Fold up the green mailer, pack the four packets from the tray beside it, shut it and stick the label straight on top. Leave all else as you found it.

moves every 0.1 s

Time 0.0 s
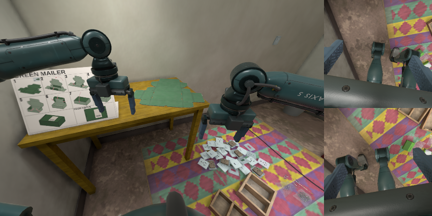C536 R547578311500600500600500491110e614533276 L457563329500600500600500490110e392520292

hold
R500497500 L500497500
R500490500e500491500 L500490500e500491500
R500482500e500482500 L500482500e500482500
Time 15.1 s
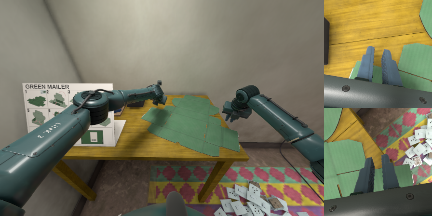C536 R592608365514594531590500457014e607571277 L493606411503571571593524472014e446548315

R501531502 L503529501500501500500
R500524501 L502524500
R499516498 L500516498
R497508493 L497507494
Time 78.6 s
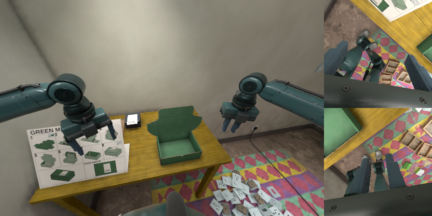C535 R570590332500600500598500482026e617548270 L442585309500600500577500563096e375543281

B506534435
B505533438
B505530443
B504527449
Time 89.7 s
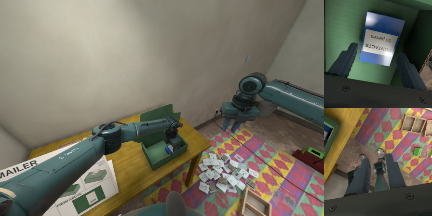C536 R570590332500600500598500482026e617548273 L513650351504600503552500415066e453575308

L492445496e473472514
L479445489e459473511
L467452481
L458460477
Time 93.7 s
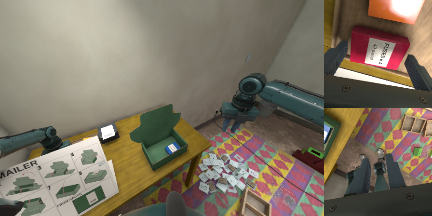C536 R570591332500600500598500482026e617549273 L365656329511598486577500563096e376563274

L500503500
L500501500
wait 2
L500500500500500500497
hold
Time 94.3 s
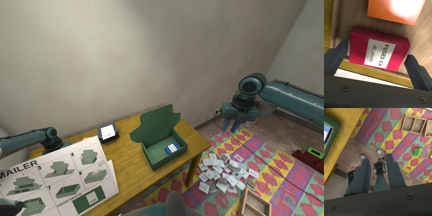C536 R570591332500600500598500482026e617549273 L365657329510599486577501563095e376564274

L500500500500500500497
hold
L500500500500500500497
hold
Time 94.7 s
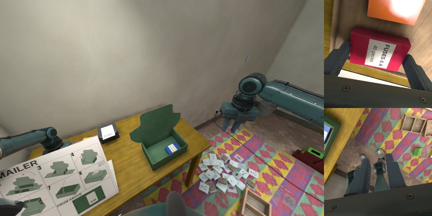C536 R570591332500600500598500482026e617549273 L365657329510599486577501563087e377564274

L500500500500500500497
hold
L500500500500500500497
hold
L500496500
L500490500
L500473500
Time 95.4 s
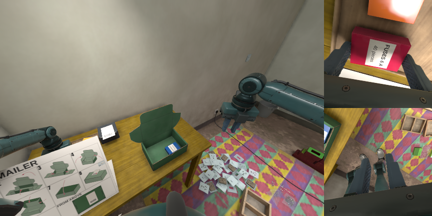C536 R570591332500600500598500482026e617549273 L365655329510599486577501563085e376562274

L500450500
L506437503
L517438508500502500500
L531450516501503500500
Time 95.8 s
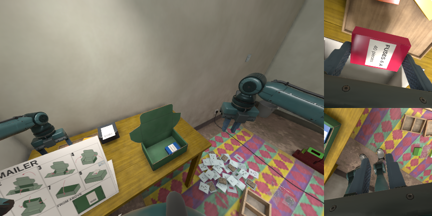C535 R570591332500600500598500482026e617549273 L368631331510599487578500562085e371553267

L546466525501503501500
L555477530501503501500
L558481531501504500500e515499530
L557481531501504500500
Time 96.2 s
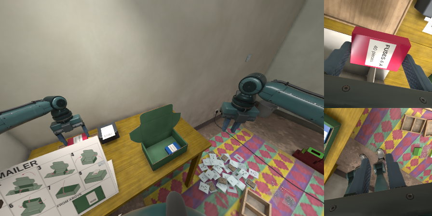C536 R570591332500600500598500482026e617549273 L387620341508599488581500559085e374551275

L557480531501503500500
L558480525501503500500
L561479515501503500500
L561478501501503501500e516493519
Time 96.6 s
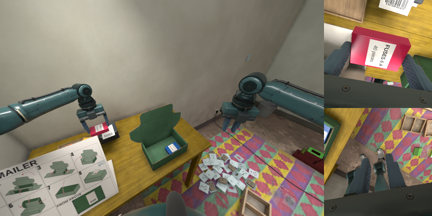C536 R570590331500600500598500482026e617548273 L416609353507599489584500554085e384551289

L560477487e510492511
L559479477501501500500e509494510
L558483472e509497509
L556491466e509498509
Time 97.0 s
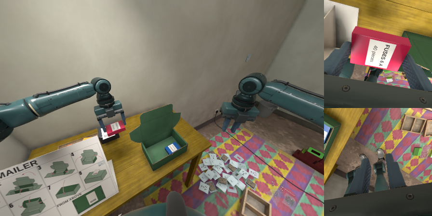C536 R570591332500600500598500482026e617548273 L443601344506599490585500553085e389549294

L553501461
L552513465
L553524475
L551534492
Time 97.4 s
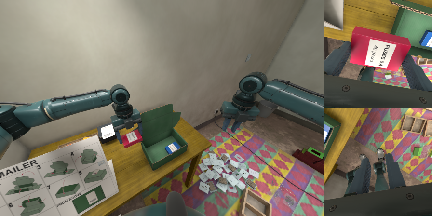C535 R570590332500600500598500482026e617548273 L466605330506599490585500553085e396551300

L547541510
L545545521
L543547524
L537546521e545520511
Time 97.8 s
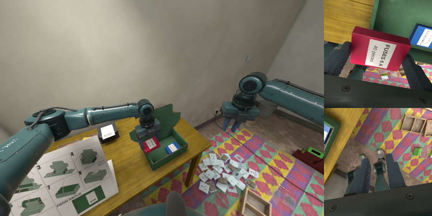C536 R570590332500600500598500482026e617548273 L484622335506599490585500553085e416561309

L527545515e537519505
L516535509e524516501
L506517504
L500503502
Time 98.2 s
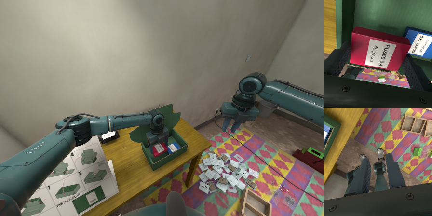C536 R570591331500600500598500482026e617548273 L495639340506599490585500553085e427568310

hold
hold
hold
L501508500
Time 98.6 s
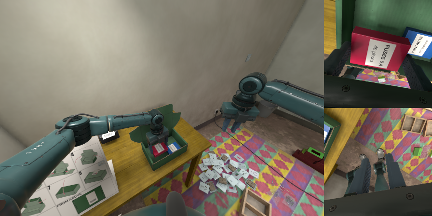C536 R570590332500600500598500482026e617548273 L495639340506599490585500553085e427568310

L502518499
L502526498
L501529498
L501528498
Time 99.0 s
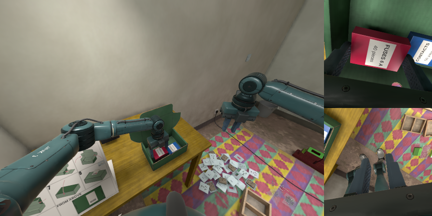C536 R570590332500600500598500482026e617548273 L496649340506599490585500553085e430573308

L500523499
L500516500
L500510500
L500504501
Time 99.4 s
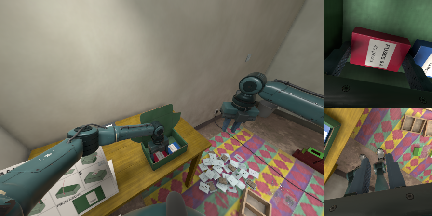C536 R570590332500600500598500482026e617548273 L496657340506599490585500553085e432577307

hold
hold
L500502500500500500508
hold
hold
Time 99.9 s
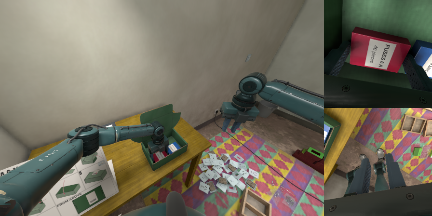C536 R570590332500600500598500482026e617548273 L496657340506599490585500553092e433577307

hold
L500498500
L500489500
L500477500e493486505
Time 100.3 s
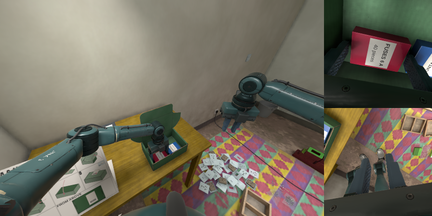C536 R570590332500600500598500482026e617548273 L496655339506599490585500553093e432576307

L497459501e487477508
L492444501e480472507
L482441496e471472503
L472445488e462475497
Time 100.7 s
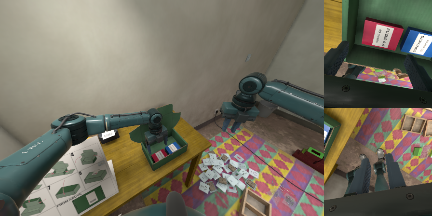C536 R570590332500600500598500482026e617548273 L493637340507599490585499553093e423565309

L465450482e457475492
L460454478
L458456478
L456458483
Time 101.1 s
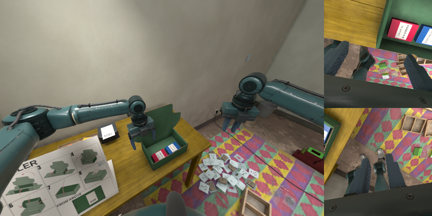C536 R570590332500600500598500482026e617548273 L475613331507599491585499553093e403555304

L453464500
L450473517499499501500
L449483530501493502500
L450492537503485504500
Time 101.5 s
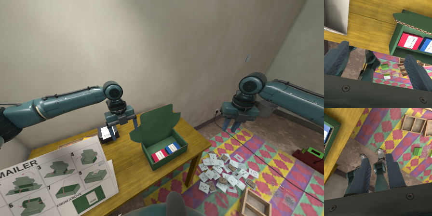C536 R570590332500600500598500482026e617548273 L454600336506599492583500556093e390549295

L448503535504480506500e489495490
L446512531505478507500e490497491
L444518527505477508500e490501490
L444521523505477507500e491505490
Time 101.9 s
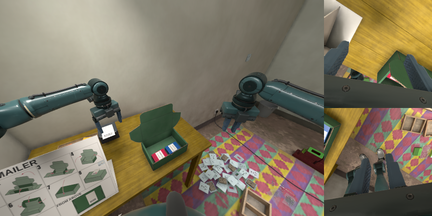C536 R570590331500600500598500482026e617548273 L430604350498600498560503580093e386548291

L443522520506477507500e490504488
L442523517506477507500e493505492
L441523513506477507500e493505492
L441524510506477507500
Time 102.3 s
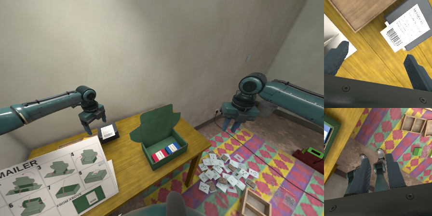C536 R570590332500600500598500482026e617548273 L405614358487599504528500596093e382550287

L441524509505477507500
L443525509505478507500
L448531509506478508500
L455539507505480507500
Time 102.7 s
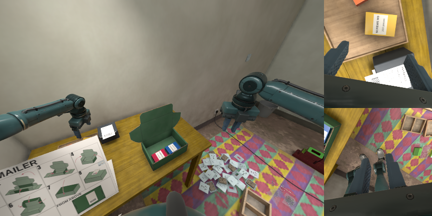C536 R570590332500600500598500482026e617548273 L379626362475597505494493600093e383555287

L472551505503488504500
L489556503
L498537501e514515508
L501513500
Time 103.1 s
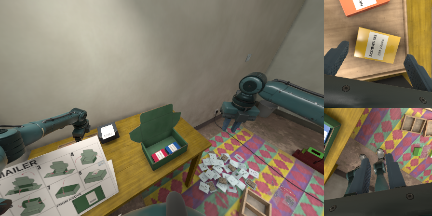C536 R570590331500600500598500482026e617548273 L371646363471596504484491598093e390564291

hold
L502501500500500500500
L501502500500500500503
L501509501
